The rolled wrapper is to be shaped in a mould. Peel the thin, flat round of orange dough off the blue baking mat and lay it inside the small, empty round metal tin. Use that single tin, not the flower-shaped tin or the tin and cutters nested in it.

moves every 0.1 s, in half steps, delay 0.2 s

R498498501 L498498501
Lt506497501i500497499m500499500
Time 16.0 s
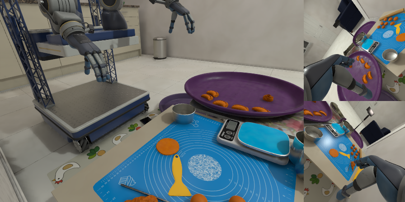C527 R456533365500600500577500437081t513490603i518589604m503590605r489590602e434407393 L531510441500600500423500563081t513510603i518411604m503411605r489410602e494393497

R500498500 Lt531478501i501492497m500492499r500497499
Lt549452489i503479488m500481496r499489496
Lt544430472i504473481m500470487r497477487
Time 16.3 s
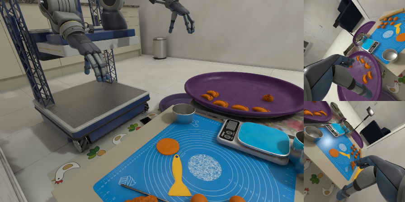C527 R456533365500600500577500437081t513490603i518589604m503590605r489590602e434407393 L531510441500600500423500563081t516509604i518410604m503410605r489410602e494393497

Lt511424460i504477481m500471483r496474483
Lt490444468i502486486m500484489
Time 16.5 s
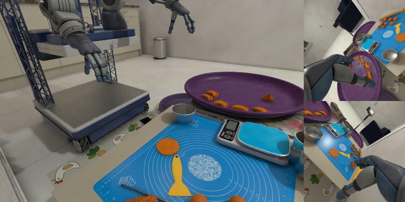C527 R456533365500600500577500437081t513490603i518589604m503590605r489590602e434407393 L531510441500600500423500563072t552483601i519398598m503398603r489403600e494393497

Lt483469482i501495494m500492493
Lt488488492m500495496r499495495
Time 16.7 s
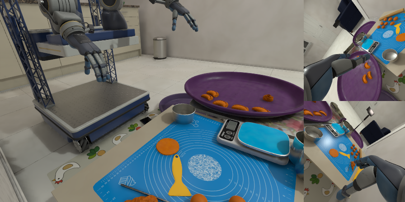C527 R456533365500600500577500437081t513490603i518589604m503590605r489590602e434407393 L531510441500600500423500563041t564434576i522384586m503378592r486385589e494393497

Lt492495498r500497497
Rm500499500 Li500497497m500498497
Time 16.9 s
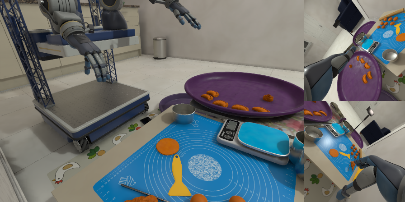C527 R456533365500600500577500437081t513490603i518589604m503590605r489590602e434407393 L531510441500600500423500563025t553416564i522382585m503375589r485381584e494393497

Ri498500500m500484499r500491501
Ri496500500m500463488r500464495
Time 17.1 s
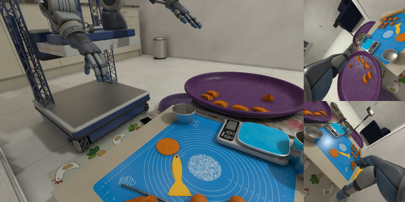C527 R456533365500600500577500437081t513490603i518589604m503590605r489590602e434407393 L531510441500600500423500563024t548414563i522382585m503371586r485378582e494393497

Ri496500500m501452468r502446473 Li500499499
Ri497500500m502463463r502455456 Li500499499m500501500
